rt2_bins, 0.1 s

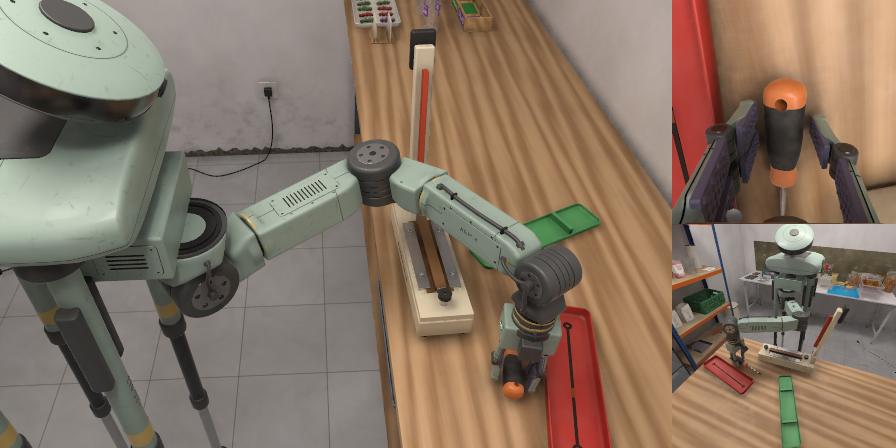R 752 -115 24, 0 0 -100, -97 22 0, 46. Base. Camera 438 -662 889, 2 73 -68, 100 -4 -1

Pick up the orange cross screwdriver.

0 128 128 128 128 128 128 158 128 128 128
